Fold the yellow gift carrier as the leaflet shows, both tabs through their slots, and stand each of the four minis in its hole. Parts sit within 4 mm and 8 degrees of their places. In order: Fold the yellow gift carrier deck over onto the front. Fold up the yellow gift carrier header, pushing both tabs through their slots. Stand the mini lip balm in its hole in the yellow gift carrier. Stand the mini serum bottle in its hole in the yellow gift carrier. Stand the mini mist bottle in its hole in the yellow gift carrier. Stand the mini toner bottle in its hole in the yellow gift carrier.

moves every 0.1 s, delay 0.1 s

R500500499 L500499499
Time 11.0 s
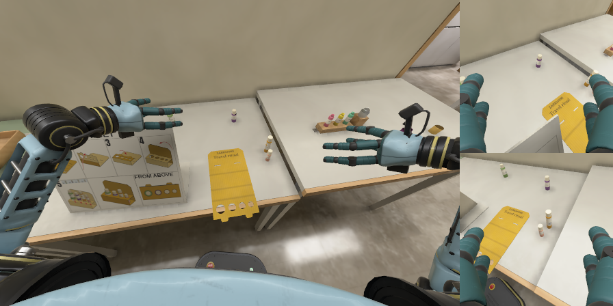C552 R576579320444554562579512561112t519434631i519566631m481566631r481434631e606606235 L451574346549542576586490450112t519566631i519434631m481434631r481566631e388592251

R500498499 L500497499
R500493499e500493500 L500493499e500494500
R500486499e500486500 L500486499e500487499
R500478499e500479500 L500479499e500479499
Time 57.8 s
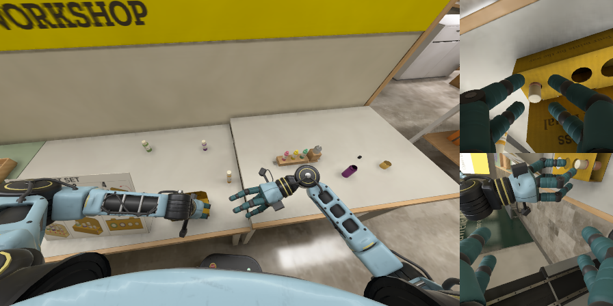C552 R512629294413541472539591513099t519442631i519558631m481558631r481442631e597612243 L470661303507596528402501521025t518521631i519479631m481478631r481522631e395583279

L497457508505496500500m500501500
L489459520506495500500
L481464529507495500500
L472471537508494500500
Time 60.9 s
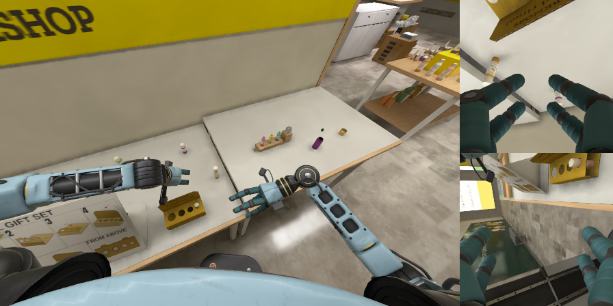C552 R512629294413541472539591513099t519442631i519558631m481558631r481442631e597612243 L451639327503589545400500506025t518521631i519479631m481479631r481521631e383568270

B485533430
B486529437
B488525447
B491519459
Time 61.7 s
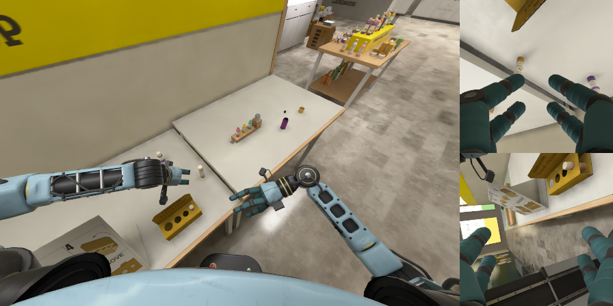C552 R513629294413541472539591513099t519442631i519558631m481558631r481442631e598612243 L452639327503589545400500506025t518521631i519479631m481479631r481521631e384568271

hold
hold
hold
L499500499
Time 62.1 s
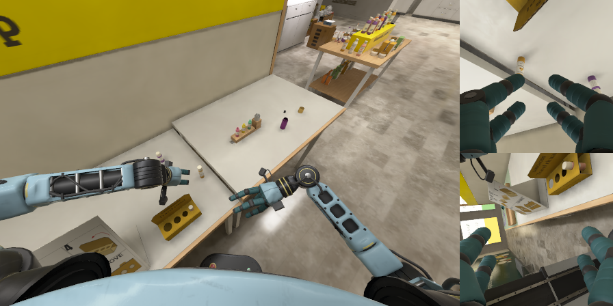C552 R512629294413541472539591513099t519442631i519558631m481558631r481442631e598612243 L451639327503589545400500506025t518521631i519479631m481479631r481521631e384568270

hold
hold
hold
hold
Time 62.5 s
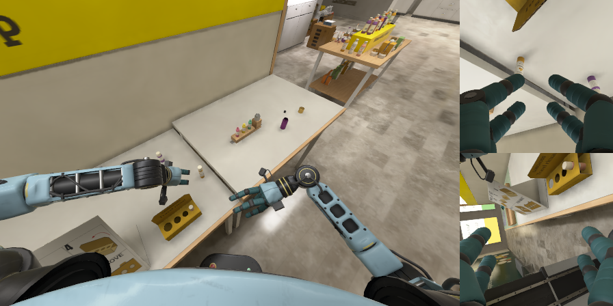C552 R512629294413541472539591513099t519442631i519558631m481558631r481442631e597612242 L451639327503589545400500506025t518521631i519479631m481479631r481521631e383568270

L496501503500499500500t500502500i500497500m500498500r500502500
L491504508500498500500t500509500i500491500m500491500r500509500
L483507516500496500500
L475511524499494500500
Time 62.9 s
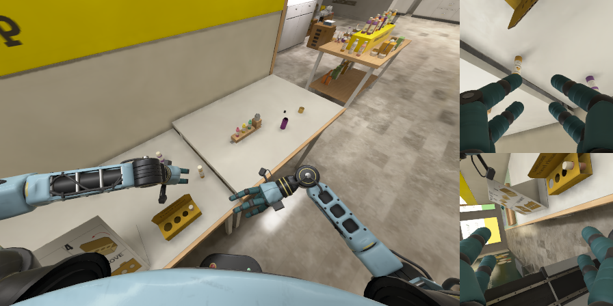C552 R512629294413541472539591513099t519442631i519558631m481558631r481442631e598612243 L448640329502589545400500504038t518527631i519473631m481473631r481527631e383568270

L467514531499492500500
L461517537499491500500
L458518540499490500500
L457518541499490500500
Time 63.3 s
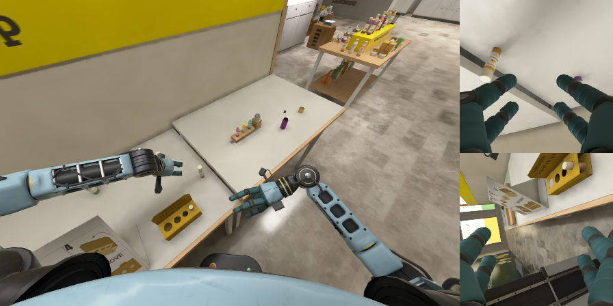C552 R512629294413541472539591513099t519442631i519558631m481558631r481442631e598612242 L436646341498590543400500494043t518530631i519471631m481470631r481530631e384568270

L457518542499490500500
L457518541499490500500
L457518541499490500500
L458517541500490500500
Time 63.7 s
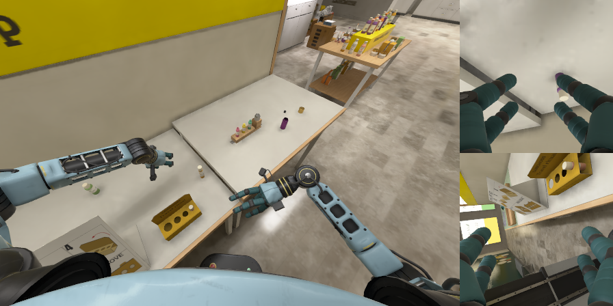C552 R512629294413541472539591513099t519442631i519558631m481558631r481442631e598612242 L421653356493591541402500482043t518530631i519470631m481470631r481530631e387571275

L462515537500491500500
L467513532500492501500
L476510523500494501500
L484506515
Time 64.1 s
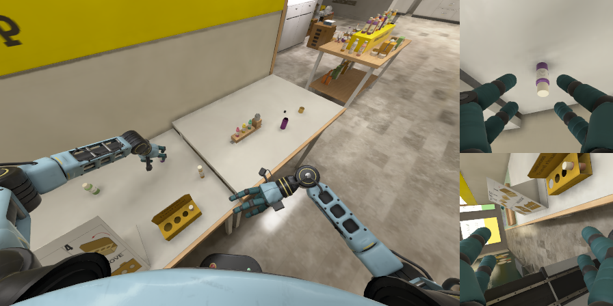C552 R512629294413541472539591513099t519442631i519558631m481558631r481442631e598612242 L408658368489592539404500473043t518530631i519470631m481470631r481530631e392574281

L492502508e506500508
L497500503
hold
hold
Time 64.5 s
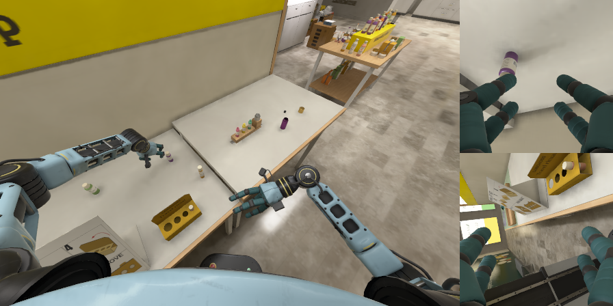C552 R512629294413541472539591513099t519442631i519558631m481558631r481442631e598612242 L406659370489591539404500472043t518530631i519470631m481470631r481530631e393574282

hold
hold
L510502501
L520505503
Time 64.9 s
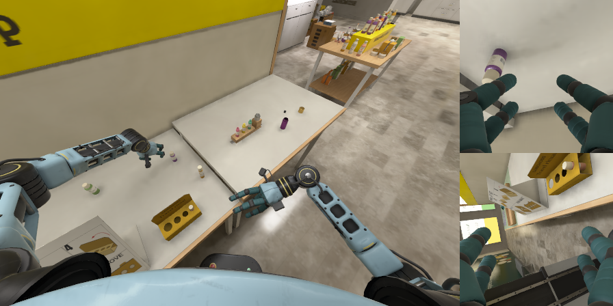C552 R512629294413541472539591513099t519442631i519558631m481558631r481442631e598612242 L407659370488591539404500472043t518530631i519470631m481470631r481530631e394574283

L532509507
L539513509
L533520510
L523525509
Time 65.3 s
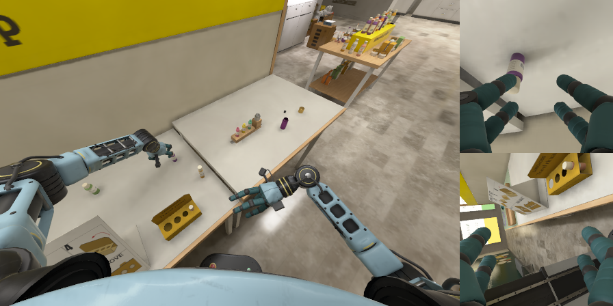C552 R512629294413541472539591513099t519442631i519558631m481558631r481442631e598612242 L418664373488591539404500472043t518530631i519470631m481470631r481530631e400578288

L511523506
L503517503
L500509501
hold
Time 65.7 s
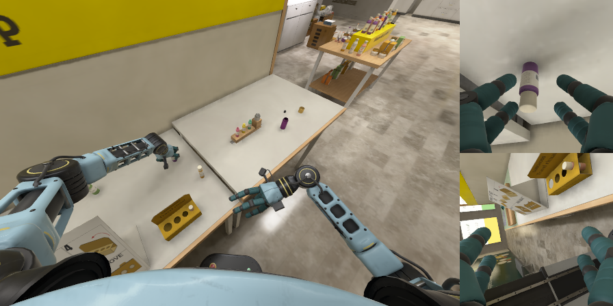C552 R512629293413541472539591513099t519442631i519558631m481558631r481442631e598612242 L420670375488591539404500472043t518530631i519470631m481470631r481530631e406582290

hold
hold
L501493499
L501486499
L502481498
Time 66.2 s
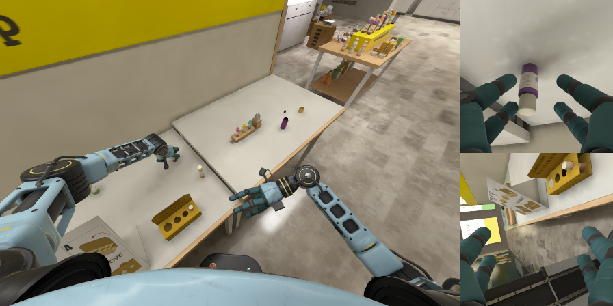C552 R512629293413541472539591513099t519442631i519558631m481558631r481442631e598612242 L420670375488591539404500472043t518530631i519470631m481470631r481530631e405582290

L504483498
L506495498
L508509499
L506516499
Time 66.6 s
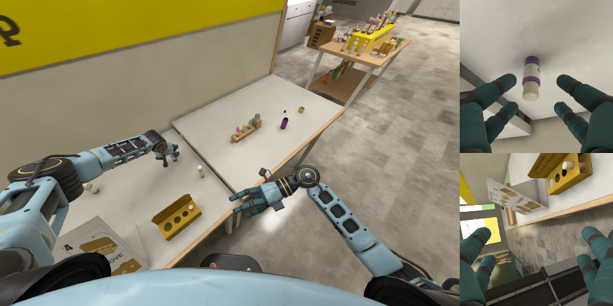C552 R512629294413541472539591513099t519442631i519558631m481558631r481442631e598612242 L422666375488591539404500472043t518530631i519470631m481470631r481530631e404581290

L503514500
L501508500
hold
hold
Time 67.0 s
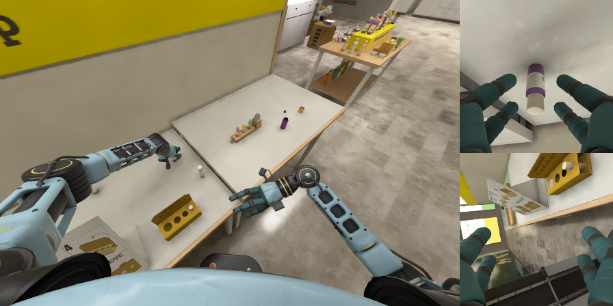C552 R512629293413541472539591513099t519442631i519558631m481558631r481442631e598612242 L423671375488591539404500472043t518530631i519470631m481470631r481530631e407583291

hold
Lm500509500r500491500
Lm500511500r500489500
Lm500514498r500486498
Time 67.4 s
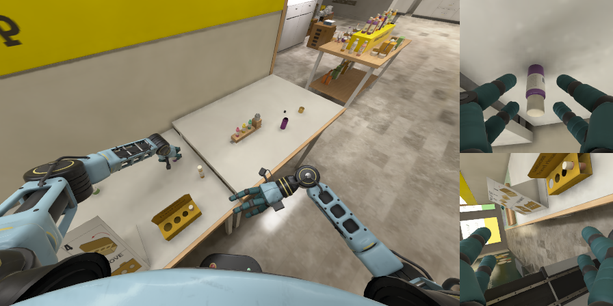C552 R512629293413541472539591513099t519442631i519558631m481558631r481442631e598612242 L423671376488591539404500472043t518530631i519470631m481476631r481524631e407583291

Lm500514497r500486497
Lm500513497r500487497
Lm500513496r500487496
Lm500514495r500486495
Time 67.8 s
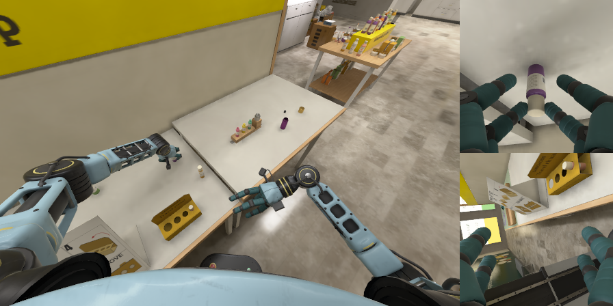C552 R512629293413541472539591513099t519442631i519558631m481558631r481442631e598612242 L423671376488591539404500472043t518530631i519470631m481484630r481516630e407583291

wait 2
L500496499
L500492498
L500485495
L500478490
L499472482e477482489
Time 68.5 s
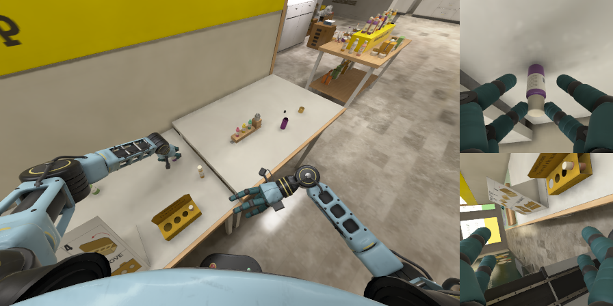C552 R512629293413541472539591513099t519442631i519558631m481558631r481442631e598612242 L423668375488591539404500472043t518530631i519470631m481484630r481516630e404581289

L498467474
L498468469
L498471469
L499478474
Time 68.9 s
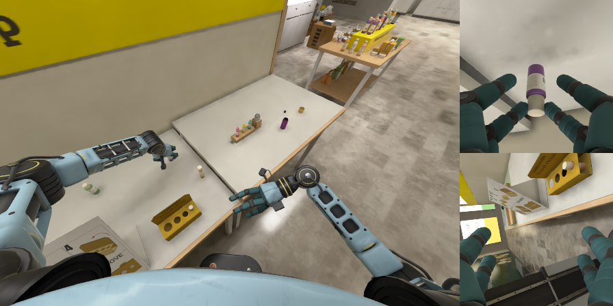C552 R512629293413541472539591513099t519442631i519558631m481558631r481442631e598612242 L422658366488591540404500472043t518530631i519470631m481484630r481516630e394574283

L499484481
L500492489
L500496495
hold
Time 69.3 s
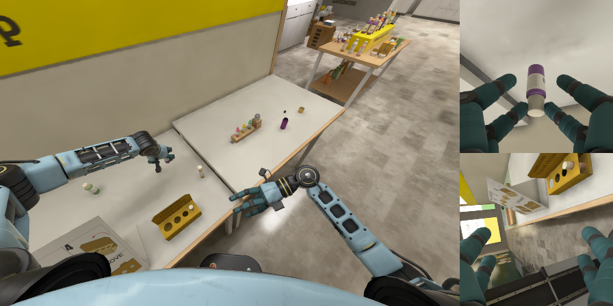C552 R512629294413541472539591513099t519442631i519558631m481558631r481442631e598612242 L422653361488591540404500472043t518530631i519470631m481484630r481516630e390572280

hold
B499501500
B493506500
B483517500
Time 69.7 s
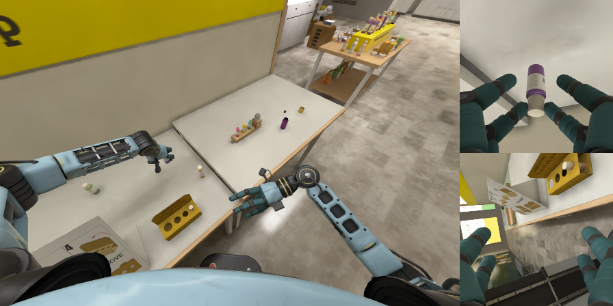C552 R512629293413540472538592512099t519442631i519558631m481558631r481442631e597612242 L421653360488591539404499472043t518530631i519470631m481484630r481516630e390572279

B472528500
B465534500
B463536500
B466534500
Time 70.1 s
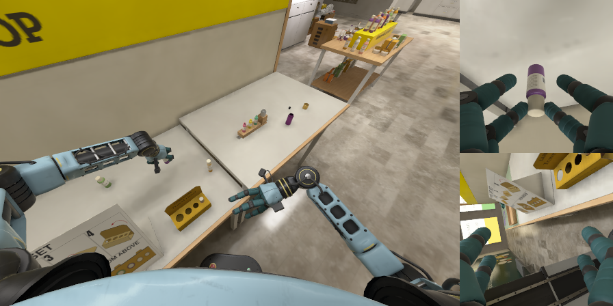C552 R512629293413541472539591513099t519442631i519558631m481558631r481442631e598612242 L422652360489591539404500472043t518530631i519470631m481484630r481516630e390572280

B474526499
B485514500
hold
hold
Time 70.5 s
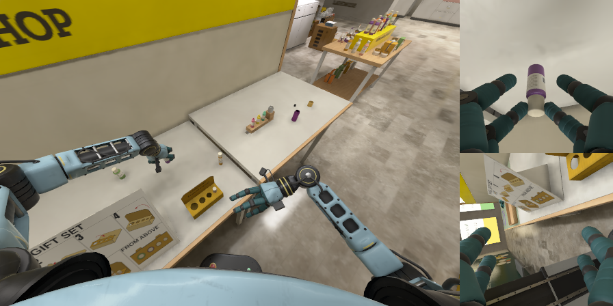C552 R514629294413541472539591513099t519442631i519558631m481558631r481442631e599612243 L423652361489591539404500472043t518530631i519470631m481484630r481516630e392572281

hold
L499499498500499500500
L497499496
hold
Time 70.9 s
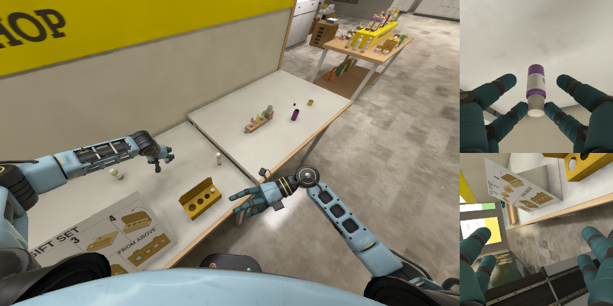C552 R512629293413541472539591513099t519442631i519558631m481558631r481442631e597612242 L422652360488591539404500471043t518530631i519470631m481484630r481516630e390572279

hold
hold
R506497499 L507497496
R511492498 L512494490501500500500
